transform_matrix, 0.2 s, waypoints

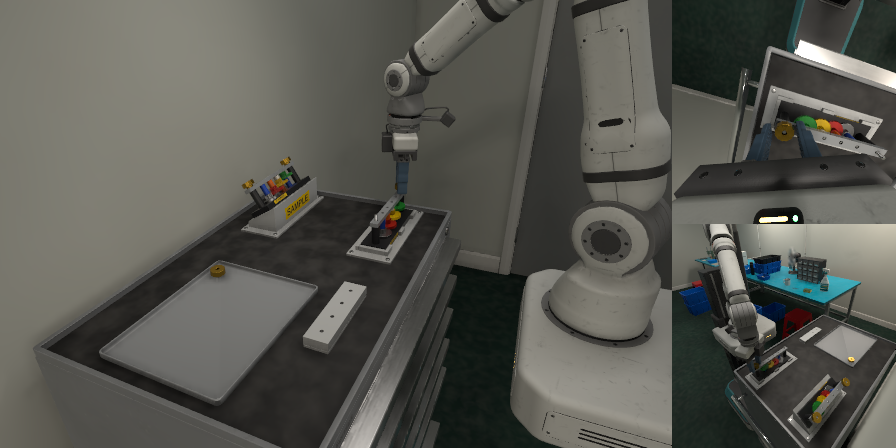R 447 -168 81, 0 0 -100, -35 94 0, 34. Base. Camera 207 726 457, 36 -81 -46, -92 -40 -2
matrix: -0.937 -0.349 0.002 0.447 -0.349 0.937 0.000 -0.168 -0.002 -0.001 -1.000 0.081; gripper: 0.034
base: 0.000 0.000 0.000

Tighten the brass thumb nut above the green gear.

matrix: -0.301 -0.953 0.001 0.447 -0.953 0.301 0.001 -0.167 -0.002 -0.001 -1.000 0.081
base: 0.001 0.000 0.000
